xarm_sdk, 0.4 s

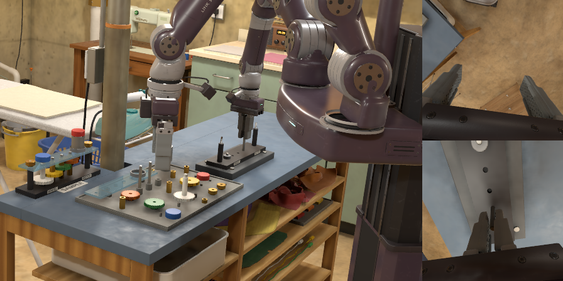R 116 -608 91, 0 1 -100, 79 -61 -1, 12. L 444 192 275, 0 0 -100, 0 100 0, 94. Base. Camera 551 1513 712, -15 -95 -29, -99 13 8
right.set_servo_cartesian([116.4, -608.1, 91.0, -179.5, -0.2, 52.5])
right.set_gripper_position(107)
left.set_servo_cartesian([444.4, 192.5, 275.3, 180.0, -0.1, -180.0])
left.set_gripper_position(850)
base.move(0.0, 0.0, 0.0)

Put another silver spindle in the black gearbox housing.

right.set_servo_cartesian([117.2, -608.2, 91.6, -179.5, -0.2, 52.5])
right.set_gripper_position(176)
left.set_servo_cartesian([444.4, 192.4, 275.3, 180.0, -0.2, -180.0])
base.move(-0.1, 0.0, 0.0)
